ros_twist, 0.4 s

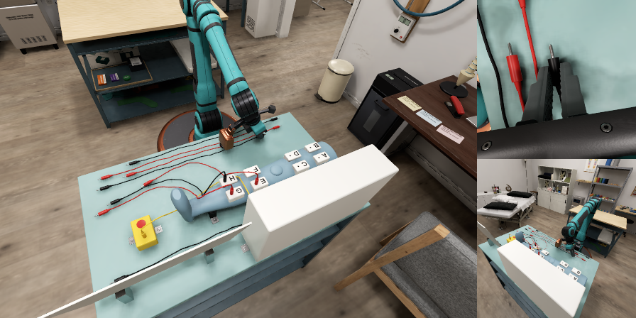R 465 -44 869, 12 41 -91, 96 -28 0, 10. Base. Camera 899 -668 1651, -40 47 -79, 69 72 7

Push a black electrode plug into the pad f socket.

twist: {linear: {x: 0.018, y: -0.064, z: 0.101}, angular: {x: -0.40, y: -0.05, z: 0.15}}
gripper: {position: 0.000}
cmd_vel: {linear: {x: 0.000, y: 0.000}, angular: {z: 0.000}}
